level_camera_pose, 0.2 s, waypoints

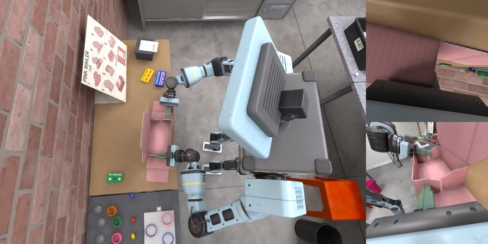R -33 1054 338, -9 35 -93, -100 0 10, 0. L -84 1048 113, -88 47 5, -5 0 -100, 2. Base. Camera 1092, 5 96 29, 100 -6 0
R492764335491535407400500510000 L479762278412547505495500400002 B500500500

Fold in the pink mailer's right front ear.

R491764328490530405401500511000 L479762278412547506494501400000
